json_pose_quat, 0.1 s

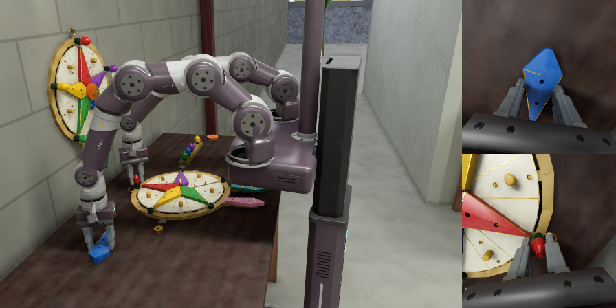R 538 24 47, 1 0 -100, 72 70 1, 25. L 442 361 15, 1 0 -100, 91 42 1, 47. Base. Camera -211 1077 642, 32 -87 -37, -94 -33 -2
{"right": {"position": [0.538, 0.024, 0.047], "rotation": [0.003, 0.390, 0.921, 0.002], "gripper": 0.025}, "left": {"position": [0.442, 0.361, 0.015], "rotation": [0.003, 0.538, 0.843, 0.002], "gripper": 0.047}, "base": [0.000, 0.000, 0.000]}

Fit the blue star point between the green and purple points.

{"right": {"position": [0.535, 0.023, 0.027], "rotation": [0.000, 0.390, 0.921, 0.000], "gripper": 0.018}, "left": {"position": [0.444, 0.361, 0.014], "rotation": [0.002, 0.538, 0.843, 0.001], "gripper": 0.042}}
